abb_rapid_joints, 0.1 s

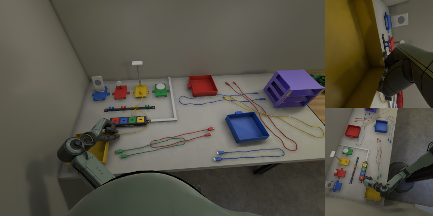R joints -34 7 113 -51 -94 4, 545 96 18, 5 -64 -76, 100 2 5, 1, tips 15 41 148, 22 69 150, 8 53 77, -13 51 68. Torso joints 546. Base. Head -17 51. Camera 102 -22 720, 60 -18 -78, -29 -96 0
MoveAbsJ [-34.3,6.8,113.4,-51.2,-94.4,3.8], vmax, fine, tool0;
g_MoveTo 1.3;
Set_thumb [15.4,40.7,148.1];
Set_index [21.7,68.8,149.8];
Set_middle [7.9,53.4,76.8];
Set_ring [-13.5,50.5,68.2];
Set_torso [546.4];
Set_base [0.0,0.0,0.0];
Set_head [-17.1,51.5];

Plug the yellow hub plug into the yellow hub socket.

MoveAbsJ [-31.5,4.1,118.1,-45.3,-92.4,2.0], vmax, fine, tool0;
g_MoveTo 0.0;
Set_thumb [22.9,55.9,144.2];
Set_index [23.4,56.4,145.2];
Set_middle [7.9,53.5,76.4];
Set_ring [-13.4,50.7,67.7];
Set_base [0.2,0.0,0.0];
Set_head [-16.9,51.5];
